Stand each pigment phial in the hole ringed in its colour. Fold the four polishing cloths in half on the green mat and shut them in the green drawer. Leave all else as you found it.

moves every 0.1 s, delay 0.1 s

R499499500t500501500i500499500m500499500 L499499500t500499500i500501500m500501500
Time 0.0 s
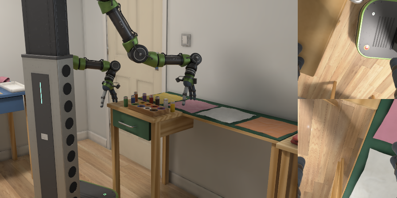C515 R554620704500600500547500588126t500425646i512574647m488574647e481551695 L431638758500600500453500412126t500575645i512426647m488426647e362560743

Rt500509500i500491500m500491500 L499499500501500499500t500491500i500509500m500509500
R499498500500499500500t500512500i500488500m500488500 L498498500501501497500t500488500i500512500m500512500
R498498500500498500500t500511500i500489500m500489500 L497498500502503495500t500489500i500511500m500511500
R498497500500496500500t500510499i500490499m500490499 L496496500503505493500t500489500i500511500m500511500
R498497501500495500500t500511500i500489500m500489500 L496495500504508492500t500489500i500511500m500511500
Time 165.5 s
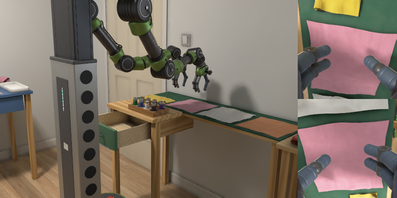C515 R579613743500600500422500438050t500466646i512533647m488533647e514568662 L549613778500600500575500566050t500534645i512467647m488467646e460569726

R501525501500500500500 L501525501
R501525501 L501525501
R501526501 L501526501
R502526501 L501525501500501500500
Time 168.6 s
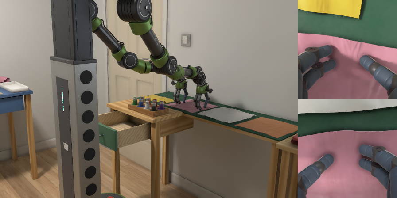C515 R581641745500600500422500438037t500470646i512525647m488524647e518563666 L552641780499600499575501566038t500527646i512469647m488476646e464565729

Rm500495500 Lt500495500m500505500
Ri500494500m500495500 Lt500494499m500505500
Ri500499500m500495500 Lt500494499m500505500
Rm500494500 Lt500494499m500505500
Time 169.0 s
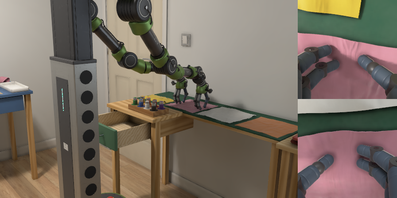C515 R581641745500600499422499438034t500471645i512522647m488521647e518563667 L552641780500600499575501566032t500524646i512468647m488482647e464564729

Ri500498499m500498499 Lt500495500m500505500
R500502499t500511497i500490497m500490497 Lt500496500m500505500
Rt500523492i500481493m500481493 Lt500496500m500505500
R500501499t500531487i500475490m500474489 Lt500495500m500505500
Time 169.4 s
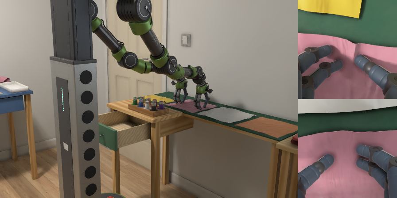C515 R581641745499600499422499438031t500472645i512520646m488520647e518563667 L552641780499600499575501566024t500519645i512469647m488487647e464564729

Rt500524489i500479492m500478491 Lt500495500i500501500m500505500
R499499499t500490507i500507505m500507505 L499499499t500495500m500505500
Rt500488509i500508507m500508507 Lt500500499m500505500
Rt500490508i500506506m500506506 Lm500505500
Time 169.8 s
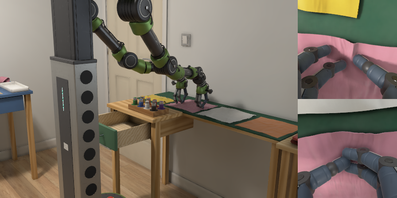C515 R581641745499600499422499438000t500494638i512502641m488502641e518564666 L552641780500600499575501566020t500517646i512468647m488493647e464565729

Rt500498503i500500503m500500503 Lm500505500
Rt500502501i500497501m500498501 Lt500498499i500502499m500501499
Rt500500501i500499501m500499501 Lt500496499i500503499m500501498
R499499498t500491501i500516500m500517500 L500497500t500497499i500503499m500498499
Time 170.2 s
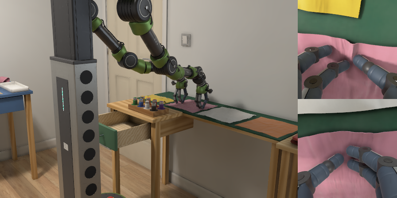C515 R581641745500600500422500438003t500486645i512507647m488506646e517564666 L552641780499600499575501566017t500517645i512469647m488498647e464565729

R499495498499500501500t500490501i500518500m500519500 L499493499t500500501i500507500m500492500
R499493498t500491500i500518499m500519499 L499492499t500511501i500503500m500479501
Rt500485500i500516499m500516499 L499493498t500520501i500495500m500474501
Rt500486500i500513500m500513500 Lm500476501
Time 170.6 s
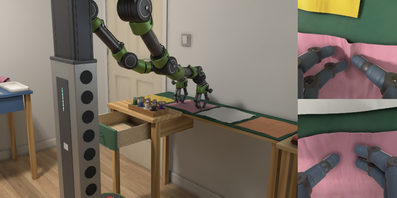C515 R581640744499600499422498438025t500478646i512521647m488521646e517564666 L552640780499600499575501566017t500516645i512474646m488491646e464565729

R499498498t500489500i500509501m500509501
Rt500495500m500504501 Lt500504500i500497500
hold
R499501499 L499501500
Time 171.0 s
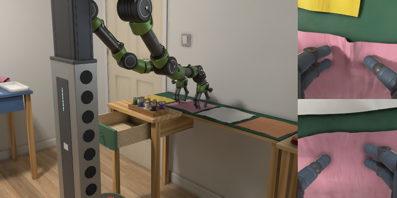C515 R581639744499600499422498438050t500466646i512533647m488533647e517564666 L552639780499600499575501566049t500534645i512468646m488468647e464565729

R499503499 L499503500
R499503499 L499504499
hold
hold
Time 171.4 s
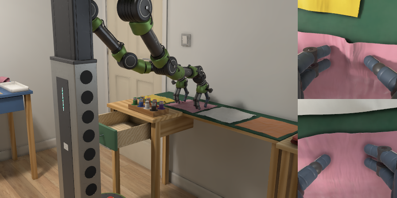C515 R581640744499600499422498438050t500466646i512533647m488533647e517564666 L552640780499600499575501566050t500534645i512467646m488467647e464565729

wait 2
R499500499 L499500500
R499502499 L499501500
R499503499 L499503500
R499504499 L499503499
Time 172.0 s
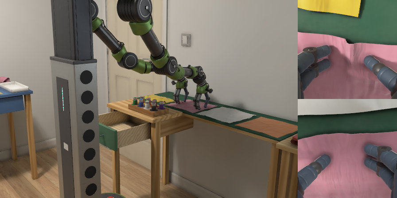C515 R581641744499600499422498438050t500466646i512533647m488533647e517564666 L552640780499600499575501566050t500534645i512467646m488467647e464565729

R499505499 L499504499
R499504499 L499504499
hold
R499503499 L499504499
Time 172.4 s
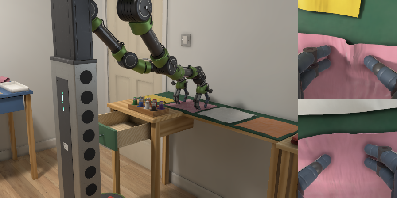C515 R581641744499600499422499438050t500466645i512534647m488533647e518563666 L552641780500600499575501566049t500534645i512467646m488467647e464564729

Ri500499499
Li500500501
hold
Lt500501501
Ri500500501
Lt500502501
Rt500498501 Lt500502500
hold
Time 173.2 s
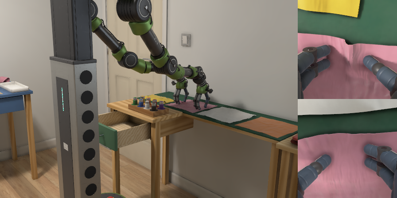C515 R581641744499600499422499438049t500467645i512532647m488533647e518563667 L552641780500600500575500566049t500533646i512467647m488467647e465564730

Rt500499501i500499500m500498500 Lt500501500i500501500m500501500
Rt500505500i500495500m500495500 Lt500495500i500505500m500505500
Rm500495500 L498503499
Rt500505500i500494500m500495500 Lm500505500
Rt500501500i500494500m500495500 Lt500500499i500501500m500505500
R497504498i500494500m500494500 Lt500501500m500505500
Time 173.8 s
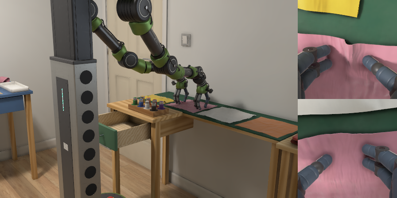C515 R582641745500600499422499438044t500468646i512530647m488530647e518563667 L552641780500600499575501566046t500532646i512467647m488470647e465564730

Ri500494500m500494500 Lm500505500
Ri500494500m500494500 Lm500506500
R498503498t500501500i500493500m500494500
R498503498500500501500t500501500i500498500m500494500 Lm500506500
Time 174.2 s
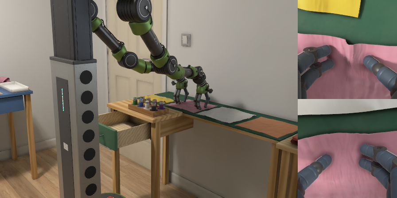C515 R581641744500600499422499438041t500467646i512527647m488524647e518563667 L552641780500600499575501566046t500533645i512468647m488473647e465564730

Ri500498499m500494500 Lt500493499i500505499m500506498
R499504499m500494500 Lt500480494i500515496m500516495
Rm500494500 Lt500469488i500524493m500525491
Rm500494500 Lt500469487i500524492m500523491
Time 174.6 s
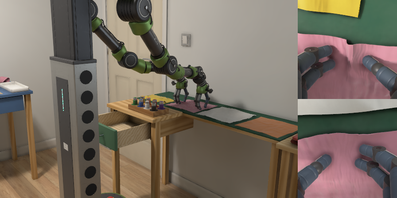C515 R581641744499600499421499438037t500467646i512526647m488518647e518563666 L552641780500600499575501566037t500529645i512471646m488478646e465564730

Rt500508498i500494498m500492497 L499501499t500479491i500520494m500518494
Rt500521494i500485495m500483493 L500501499t500489497i500514497m500512497
R499503499t500531488i500477492m500475489 L500502499t500493500i500509499m500511498
Rt500529488i500478492m500478490 L499503499t500492498i500510498m500512497
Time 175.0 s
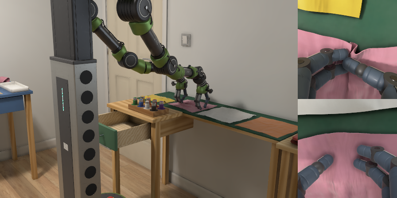C515 R581641744499600499422499438026t500473644i512520645m488513645e518563666 L552642780499600499575501566000t500502635i512493640m488497640e465564729

Rt500520491i500483494m500484493 L498504499t500490496i500511496m500513495
R499500499t500512496i500489497m500487495 L497504499t500489495i500512496m500514494
R499502499t500512496m500485495 Lt500488494i500512495
R499504499t500512495i500490496m500484493 L497503500i500513495
